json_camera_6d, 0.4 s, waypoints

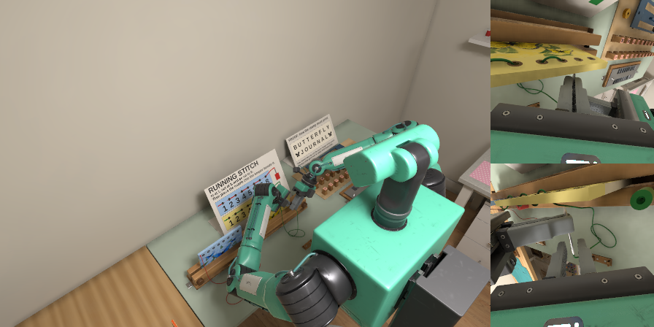R 217 194 1484, -44 86 25, 62 9 78, 18. L 187 179 1502, 51 31 80, 57 -82 -5, 3. Base. Camera 1279, -5 -75 -66
{"right": {"position": [0.217, 0.194, 1.484], "rotation": [-0.653, -0.497, 0.572, 0.618, 0.089, 0.781], "gripper": 0.018}, "left": {"position": [0.187, 0.179, 1.502], "rotation": [-0.639, -0.484, 0.598, 0.573, -0.818, -0.049], "gripper": 0.003}, "base": [0.000, 0.000, 0.000]}

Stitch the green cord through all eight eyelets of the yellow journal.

{"right": {"position": [0.218, 0.194, 1.483], "rotation": [-0.652, -0.497, 0.572, 0.618, 0.088, 0.781], "gripper": 0.002}, "left": {"position": [0.187, 0.179, 1.502], "rotation": [-0.633, -0.489, 0.600, 0.578, -0.814, -0.054], "gripper": 0.000}, "base": [0.000, 0.000, 0.000]}
